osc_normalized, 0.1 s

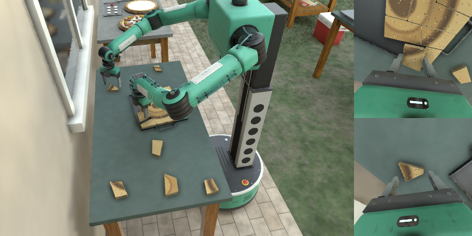R 716 -239 50, 0 0 -100, -88 48 0, 83. L 557 79 58, 0 0 -100, -46 89 0, 56. Base. Camera 577 1218 1039, -13 -73 -67, -98 19 -1

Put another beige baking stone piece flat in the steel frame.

[-0.003, 0.005, -0.001, 0.000, 0.000, 0.000, -0.51, 0.001, 0.005, -0.003, 0.000, 0.000, 0.000, 0.16, 0.000, 0.000, 0.000]
